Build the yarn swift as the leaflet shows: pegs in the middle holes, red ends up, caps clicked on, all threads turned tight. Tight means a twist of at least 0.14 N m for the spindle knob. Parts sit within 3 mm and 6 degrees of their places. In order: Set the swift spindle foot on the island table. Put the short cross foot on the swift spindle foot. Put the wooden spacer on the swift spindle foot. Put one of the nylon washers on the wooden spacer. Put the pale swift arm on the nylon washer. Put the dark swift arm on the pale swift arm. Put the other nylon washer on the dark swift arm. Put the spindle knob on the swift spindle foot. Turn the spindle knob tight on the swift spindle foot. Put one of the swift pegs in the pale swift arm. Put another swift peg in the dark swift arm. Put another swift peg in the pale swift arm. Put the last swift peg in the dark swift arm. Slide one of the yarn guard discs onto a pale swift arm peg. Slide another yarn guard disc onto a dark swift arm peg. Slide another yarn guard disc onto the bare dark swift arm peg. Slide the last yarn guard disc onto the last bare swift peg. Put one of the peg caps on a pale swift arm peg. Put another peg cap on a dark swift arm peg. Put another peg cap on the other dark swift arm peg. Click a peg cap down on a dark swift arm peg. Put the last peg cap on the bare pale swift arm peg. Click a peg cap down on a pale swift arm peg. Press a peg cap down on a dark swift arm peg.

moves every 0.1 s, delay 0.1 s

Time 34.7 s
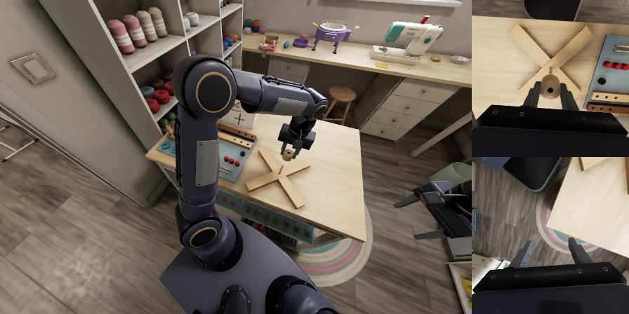C554 R619618281500600500491500600070e583538214 L552630346500600500409500541037e487542315 E537554

hold
hold
L498500500
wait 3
L499509500
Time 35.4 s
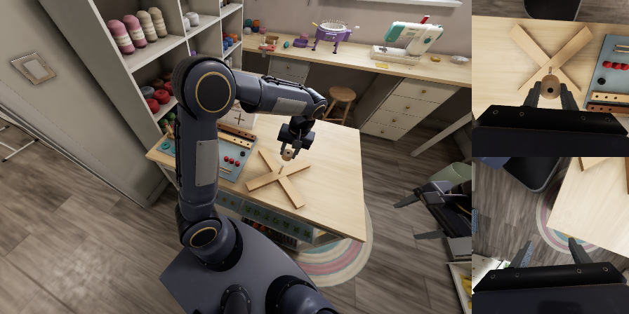C554 R619618281500600500491500600070e583538214 L552630346500600500409500541037e487542315 E537554

L499519500
L499525500
L499525500
L499521500
